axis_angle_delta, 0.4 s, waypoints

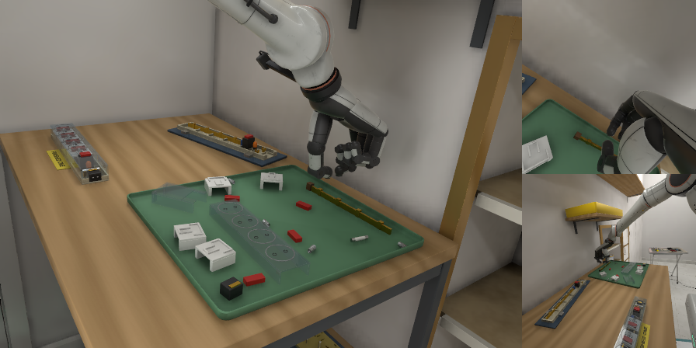R 744 -202 51, 0 1 -100, 100 0 0, 0, tips 25 51 155, 26 84 157, 9 61 105, -14 57 94, -30 55 84. Camera 207 -762 365, 51 77 -38, 85 -53 8

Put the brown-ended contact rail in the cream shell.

position: 0.0 -3.4 -1.6; rotation: -0.12 0.02 -0.99 2.5; thumb: 0.0 -0.1 0.0; index: 0.0 0.0 0.0; middle: 0.0 0.0 0.0; ring: 0.0 0.0 0.0; little: 0.0 0.0 0.0
